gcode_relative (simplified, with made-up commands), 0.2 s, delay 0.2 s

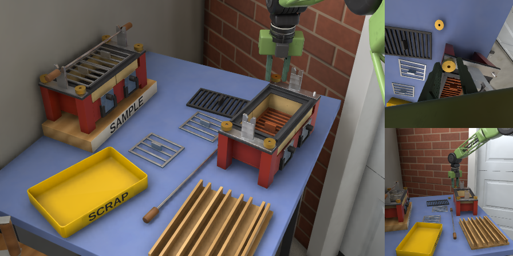R 1017 -197 128, 0 0 -100, -41 -91 0, 33. Base. Camera 65 416 797, 74 -29 -60, -35 -94 1

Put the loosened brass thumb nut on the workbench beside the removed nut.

G91 G1 X0.0 Y0.0 Z0.0 A0.0 B0.0 C-11.0 S39.7
